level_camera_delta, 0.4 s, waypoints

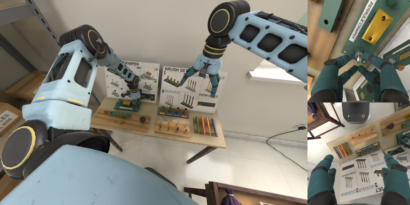R 183 291 319, 0 100 0, -86 0 51, 112, tips 19 -66 131, 19 66 131, -19 66 131, -19 -66 131. L -129 609 482, 0 100 0, -36 0 93, 14, tips 19 16 132, 19 -14 132, -19 -9 131, -19 5 131. Base. Camera 660, 0 78 62, 100 0 0

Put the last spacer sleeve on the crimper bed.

R500500500500500500500 L500500500500500500522t500512500i500488500m500485500r500519501 B500500500
